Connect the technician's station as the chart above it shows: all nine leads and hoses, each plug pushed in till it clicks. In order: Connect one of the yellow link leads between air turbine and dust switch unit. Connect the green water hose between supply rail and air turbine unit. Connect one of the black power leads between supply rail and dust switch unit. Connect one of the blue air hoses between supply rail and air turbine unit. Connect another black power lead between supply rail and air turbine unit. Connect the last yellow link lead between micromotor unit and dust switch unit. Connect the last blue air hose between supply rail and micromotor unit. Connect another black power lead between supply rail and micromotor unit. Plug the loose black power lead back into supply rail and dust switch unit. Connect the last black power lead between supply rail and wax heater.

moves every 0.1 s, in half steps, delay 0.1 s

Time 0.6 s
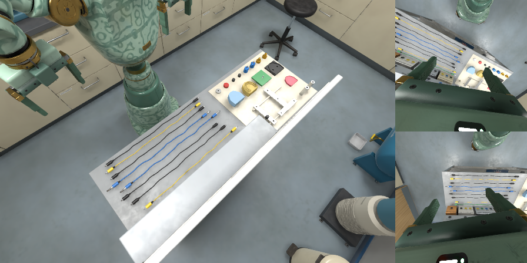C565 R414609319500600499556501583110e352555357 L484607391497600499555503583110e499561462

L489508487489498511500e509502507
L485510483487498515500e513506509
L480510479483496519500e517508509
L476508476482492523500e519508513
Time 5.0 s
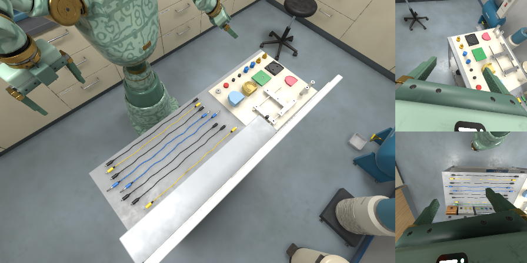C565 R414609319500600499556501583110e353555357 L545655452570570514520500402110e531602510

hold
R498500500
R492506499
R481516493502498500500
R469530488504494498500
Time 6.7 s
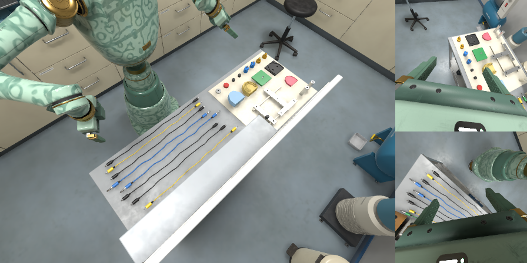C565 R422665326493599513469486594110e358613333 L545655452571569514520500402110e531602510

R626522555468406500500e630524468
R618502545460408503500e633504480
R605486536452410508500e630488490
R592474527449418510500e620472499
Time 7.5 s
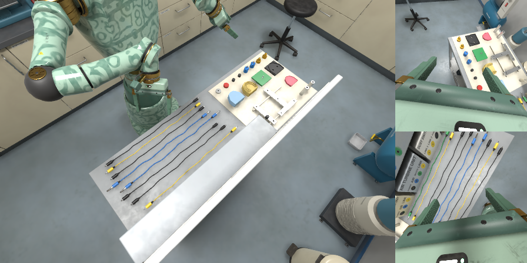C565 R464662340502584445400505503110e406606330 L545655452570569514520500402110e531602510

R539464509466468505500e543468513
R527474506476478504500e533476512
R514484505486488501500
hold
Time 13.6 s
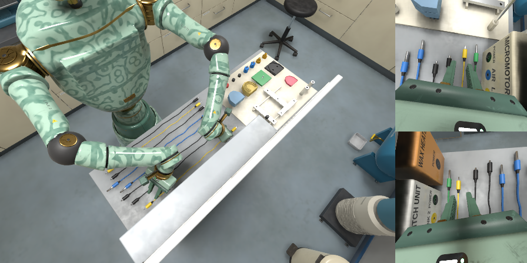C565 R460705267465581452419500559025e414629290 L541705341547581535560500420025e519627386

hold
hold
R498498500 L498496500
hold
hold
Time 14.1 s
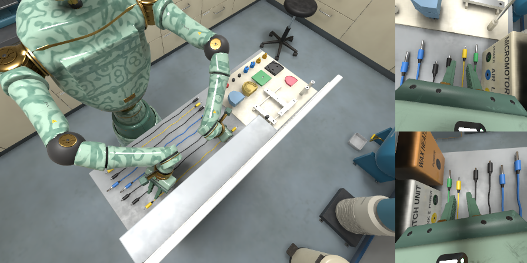C565 R459705267466581452419500558025e414629290 L541704341547581535559500420025e519627386

hold
R491508485492500505500 L517510509506500494500
R484520467483500511500 L535520515511500485500
R479530459479500516500 L544528521513500481500
R479530461481500513500 L542528521511500481500
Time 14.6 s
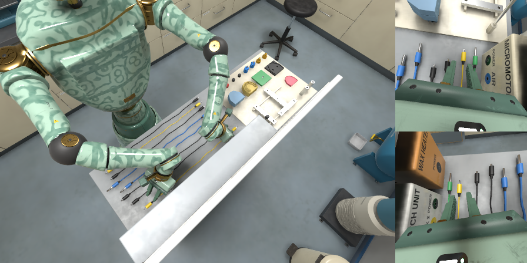C565 R457707262461575446419500559025e415633292 L545707343552576539560500420025e517631384

R484526473486500507500 L529528516507500487500
R489524489 L515524511
R494516496 L504516506
R498506498 L500508502
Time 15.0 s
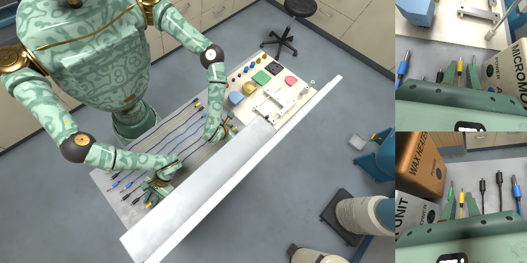C565 R454713258458569441419500559025e416638294 L551713346557570542560499420025e516636384

hold
hold
R498500502500500500475 L500498500500500500475
hold
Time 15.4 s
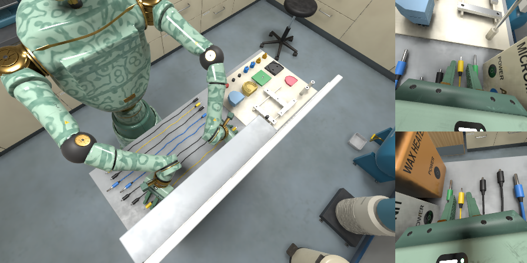C565 R454714258458569441419501559020e416638294 L551714346558570542560499420023e516636384

hold
R500498500 L498500502
hold
hold
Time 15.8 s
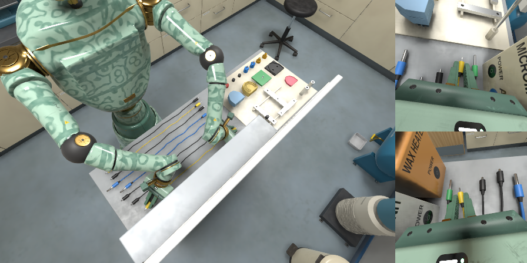C565 R454714258458569441419501559013e416638294 L551714346558570542560499420013e516636384

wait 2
R498492506 L494492500
R497484512 L488484503
R490470525500498500500 L475468510500504500500
R479458538500496500500 L461458519500506500500
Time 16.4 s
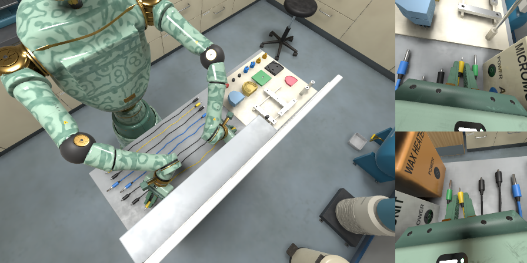C565 R454712259458569441419501558013e415635292 L549712346558570542559499419013e517633385

R460450553500490498500 L448450534500512500500
R442448560498486498500 L439448549500518500500
R431446567498484498500 L430444557500522498500
R427446570498482500500 L426444560500524498500
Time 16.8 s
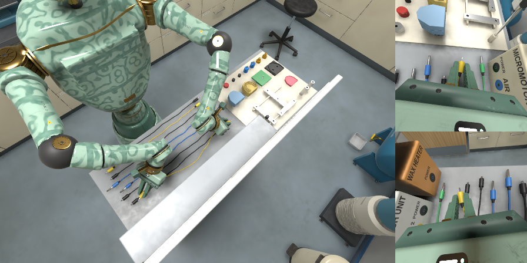C565 R445702270465569437414503551013e407621285 L538701354562570534550498413013e524621393

R429448569498480500500 L424448556500526500500
R433450569498478498500 L422450552500528500500
R447456564500476496500 L421454540500530498500
R460462557500474496500 L422460526500534498500
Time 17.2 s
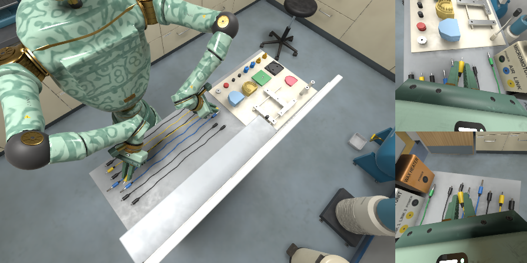C565 R432691285478569431407506536013e403608283 L522691365568570520531496405013e524609396

R483472543498472494500 L428470501498538498500
R504482530498468494500 L436480479498540500500
R527494514497466492500 L445492456498540500500
R544500499499464488500 L455498435496540500500e484522471
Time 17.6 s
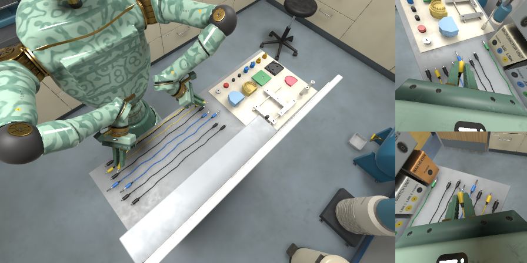C565 R430686293496569427402511515013e403605283 L508685364572570500504495400013e520605389

R555506486501464486500 L466506416496538500500
R562510477501464486500e445550466 L473510404494538500500
R566514471501462486500 L478514395494540500500
R568516467503462484500 L482516391494540502500
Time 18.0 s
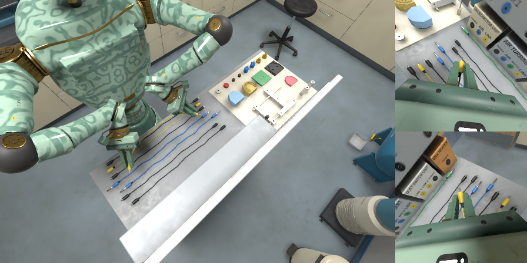C565 R441688290520568429402519491013e393614278 L501687347569569479478492403013e519613385

R566518465505462482500 L486520389494538502500
R564524467505460484500 L486524391494536502500
R562530469507460483500 L486530391494538502500
R560532469507460483500e449532490 L486536391494538502500
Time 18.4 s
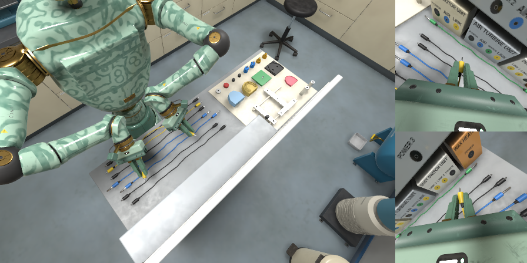C565 R455692282545566440411530466013e383620274 L497691323560569460453489412013e517624383

R556538472509460485500e453534491 L486542395494538502500
R554542470509462485500e472528496 L484544397496536502500
R550542470507468487500e490520499 L491542410496532502500
R544536471505474492500 L502536424496524502500
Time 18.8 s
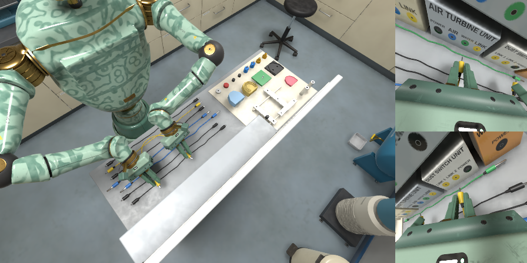C565 R467701276565563458426541447013e378626273 L494700301547569444433487427013e512630378

R534524473504484496500 L510526447498516502500
R524514478 L514516467
R513506487502498498500 L513508485
R506502496 L508502495
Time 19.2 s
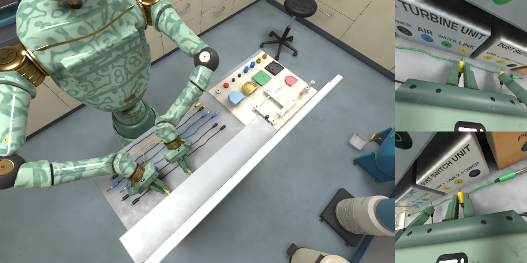C565 R474705270571562466433544441013e380628274 L496705291541568439426485434013e510633376

hold
hold
hold
R504498496502500500500 L506498494500502500500
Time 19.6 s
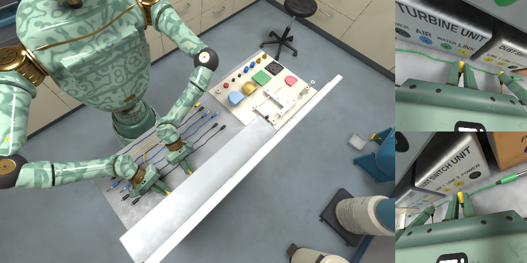C565 R474706270571562467433545441013e379628274 L497705291541568439426485434013e510633376

R509498491 L513498485500502502500
R513498485502500500500 L517498483
R515498485 L515498483
R509496489 L507498489500502500500
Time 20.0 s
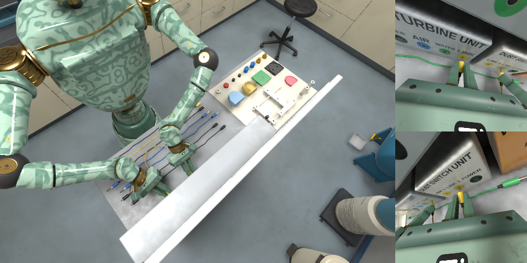C565 R476706268571562468433546441013e381627274 L499705288539569439426485435013e510633376

R506498494
hold
hold
R507498491 L507498491
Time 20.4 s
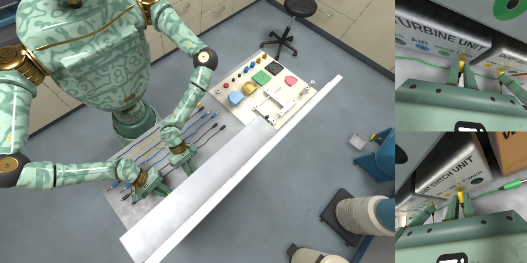C565 R476705267571562468433546441013e382627274 L500705287539569439425485435013e510633376

R513498485 L513498485
R517498481 L517500483
R517498481498500498500 L517500481
L517500483
